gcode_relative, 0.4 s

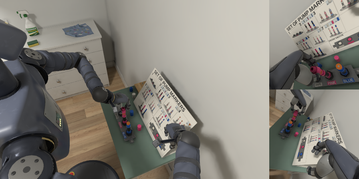R 519 -157 203, 0 0 -100, 34 94 0, 45, tips 15 16 124, 23 77 125, 6 77 125, -10 40 66, -22 40 60. L 402 128 152, 0 1 -100, -97 -23 0, 18, tips 15 -28 124, 23 -62 125, 6 -61 125, -10 -42 56, -22 -42 51. Camera 243 -423 929, 26 63 -73, 91 -41 -3

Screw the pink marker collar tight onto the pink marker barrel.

T2 G91 G1 X-0.1 Y0.4 Z-5.5 A2.9 B0.4 C0.0 S3.2
